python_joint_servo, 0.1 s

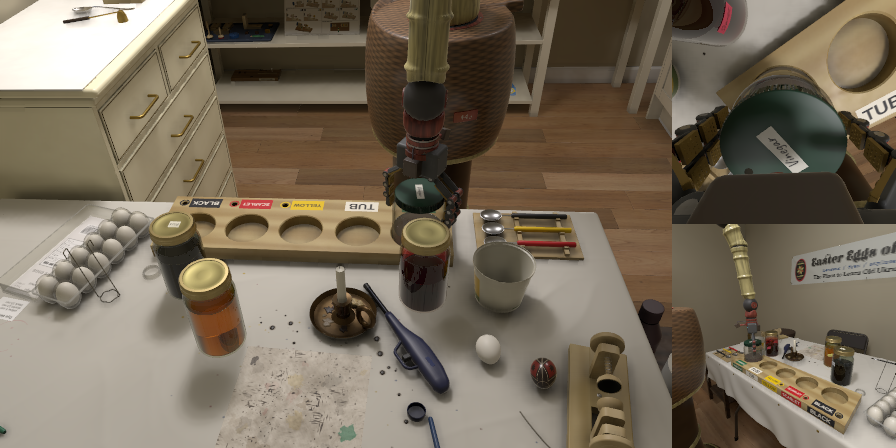R joints 26 27 49 94 -1 10 24, 425 -193 81, -1 0 -100, -76 -65 1, 132. Torso joints 358. Camera 1325 -535 837, -77 14 -63, 22 97 -6
arm.servo_j([0.454, 0.473, 0.858, 1.647, -0.018, 0.168, 0.421])
arm.gripper.move(0.132)
torso.move(0.358)

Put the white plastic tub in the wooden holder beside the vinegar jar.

arm.servo_j([0.455, 0.466, 0.855, 1.653, -0.018, 0.172, 0.421])
